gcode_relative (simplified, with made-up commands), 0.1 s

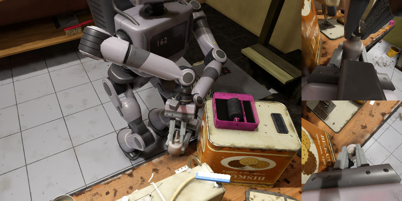R 498 -309 858, 32 -42 -85, -80 -60 0, 24. L 497 -308 801, 41 -90 -15, -91 -41 0, 47. Camera 816 -703 1530, -53 47 -71, 67 75 -1

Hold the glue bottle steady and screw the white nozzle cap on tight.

T1 G91 G1 X0.0 Y0.0 Z0.0 A0.0 B0.0 C0.0 S16.0
T2 G91 G1 X0.0 Y0.0 Z0.0 A0.0 B0.0 C0.0 S62.7
